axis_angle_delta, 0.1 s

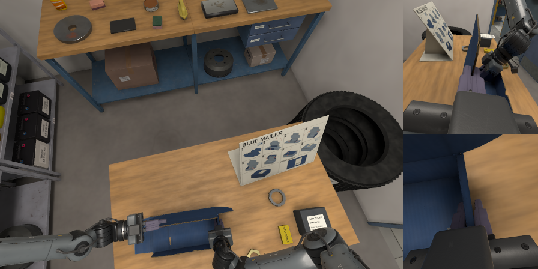R 158 -78 33, 51 5 -86, 25 -96 9, 15. L 147 142 230, 26 -95 -15, -96 -25 -10, 3. Base. Camera 216 6 998, 36 4 -93, 11 -99 0

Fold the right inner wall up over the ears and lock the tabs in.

right position: 0.0 -0.2 -0.7; rotation: -0.97 -0.06 -0.24 2.1; gripper: 1.4
left position: -0.2 0.0 -0.5; rotation: 0.56 0.80 -0.20 1.4; gripper: 0.0
